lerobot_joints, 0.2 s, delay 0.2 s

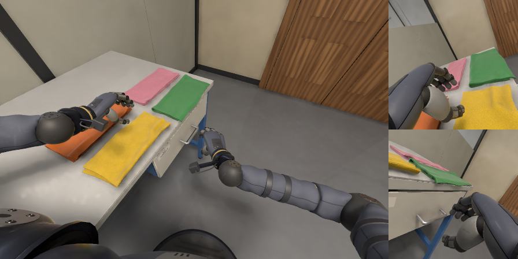R joints 46 26 -85 114 -15 -61 89, 495 63 754, 40 38 -83, 84 21 50, 43, tips 15 18 124, 21 75 125, 4 76 125, -12 76 121, -28 78 110. L joints 21 103 -43 137 0 -32 110, 470 329 895, 48 -20 -86, -88 -8 -47, 44, tips 15 -17 124, 21 -76 125, 4 -77 125, -13 -77 121, -28 -79 109. Torso joints 573. Base. Head 12 50. Camera 126 16 1280, 63 13 -77, 21 -98 0
{"right_j1.pos": 46.5, "right_j2.pos": 26.4, "right_j3.pos": -84.8, "right_j4.pos": 114.0, "right_j5.pos": -15.5, "right_j6.pos": -60.9, "right_j7.pos": 89.4, "right_grip.pos": 45, "right_thumb_x.pos": 14.6, "right_thumb_y.pos": 17.7, "right_thumb_z.pos": 124.3, "right_index_x.pos": 21.0, "right_index_y.pos": 75.4, "right_index_z.pos": 125.3, "right_middle_x.pos": 4.1, "right_middle_y.pos": 75.6, "right_middle_z.pos": 125.2, "right_ring_x.pos": -12.5, "right_ring_y.pos": 76.1, "right_ring_z.pos": 121.3, "right_little_x.pos": -27.8, "right_little_y.pos": 77.9, "right_little_z.pos": 109.6, "left_j1.pos": 21.0, "left_j2.pos": 102.9, "left_j3.pos": -42.9, "left_j4.pos": 137.4, "left_j5.pos": 0.2, "left_j6.pos": -32.0, "left_j7.pos": 110.1, "left_grip.pos": 46, "left_thumb_x.pos": 14.8, "left_thumb_y.pos": -17.2, "left_thumb_z.pos": 124.5, "left_index_x.pos": 21.1, "left_index_y.pos": -76.2, "left_index_z.pos": 125.3, "left_middle_x.pos": 3.8, "left_middle_y.pos": -76.5, "left_middle_z.pos": 125.4, "left_ring_x.pos": -12.6, "left_ring_y.pos": -76.9, "left_ring_z.pos": 121.5, "left_little_x.pos": -27.9, "left_little_y.pos": -78.8, "left_little_z.pos": 109.4, "t1.pos": 572.6, "forward.pos": 0.0, "left.pos": 0.0, "turn_left.pos": 0.0, "pan.pos": 12.0, "tilt.pos": 49.9}

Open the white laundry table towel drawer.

{"right_j1.pos": 51.4, "right_j2.pos": 29.6, "right_j3.pos": -87.8, "right_j4.pos": 109.4, "right_j5.pos": -14.5, "right_j6.pos": -44.3, "right_j7.pos": 86.9, "right_grip.pos": 42, "right_thumb_x.pos": 14.6, "right_thumb_y.pos": 18.8, "right_thumb_z.pos": 124.3, "right_index_x.pos": 21.0, "right_index_y.pos": 73.9, "right_index_z.pos": 125.3, "right_middle_x.pos": 4.1, "right_middle_y.pos": 74.3, "right_middle_z.pos": 125.2, "right_ring_x.pos": -12.4, "right_ring_y.pos": 74.7, "right_ring_z.pos": 121.3, "right_little_x.pos": -27.7, "right_little_y.pos": 77.6, "right_little_z.pos": 109.6, "left_j1.pos": 21.0, "left_j2.pos": 102.9, "left_j3.pos": -42.9, "left_j4.pos": 137.4, "left_j5.pos": 0.2, "left_j6.pos": -32.0, "left_j7.pos": 110.1, "left_grip.pos": 46, "left_thumb_x.pos": 14.9, "left_thumb_y.pos": -16.9, "left_thumb_z.pos": 124.5, "left_index_x.pos": 21.1, "left_index_y.pos": -76.3, "left_index_z.pos": 125.3, "left_middle_x.pos": 3.8, "left_middle_y.pos": -76.6, "left_middle_z.pos": 125.3, "left_ring_x.pos": -12.6, "left_ring_y.pos": -77.1, "left_ring_z.pos": 121.5, "left_little_x.pos": -27.9, "left_little_y.pos": -78.9, "left_little_z.pos": 109.4, "t1.pos": 572.3, "forward.pos": 0.0, "left.pos": 0.0, "turn_left.pos": 0.0, "pan.pos": 12.0, "tilt.pos": 49.9}
